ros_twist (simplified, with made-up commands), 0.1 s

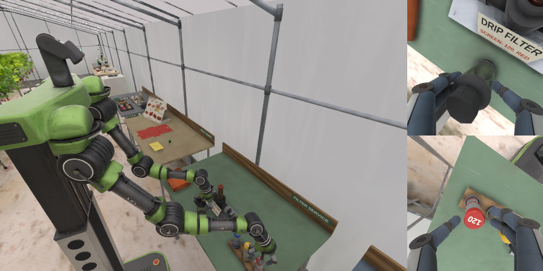R 647 -437 119, -5 5 -100, -70 72 7, 52, tips 0 -35 146, 12 34 147, -12 34 147. L 515 -25 100, -19 25 -95, 55 -77 -31, 53, tips 0 37 145, 12 -32 146, -12 -35 147. Base. Camera 250 -787 1051, 31 82 -49, 93 -37 -3

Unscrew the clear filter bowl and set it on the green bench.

right_twist: {linear: {x: -0.003, y: 0.004, z: 0.000}, angular: {x: 0.00, y: 0.00, z: 0.00}}
right_gripper: {position: 0.052}
right_thumb: {thumb_x: 0.000, thumb_y: 0.000, thumb_z: 0.000}
right_index: {index_x: 0.000, index_y: 0.000, index_z: 0.000}
right_middle: {middle_x: 0.000, middle_y: 0.000, middle_z: 0.000}
left_twist: {linear: {x: 0.000, y: 0.000, z: 0.000}, angular: {x: 0.00, y: 0.00, z: 0.00}}
left_gripper: {position: 0.038}
left_thumb: {thumb_x: 0.000, thumb_y: 0.000, thumb_z: 0.000}
left_index: {index_x: 0.000, index_y: 0.000, index_z: 0.000}
left_middle: {middle_x: 0.000, middle_y: 0.000, middle_z: 0.000}
cmd_vel: {linear: {x: 0.000, y: 0.000}, angular: {z: 0.00}}
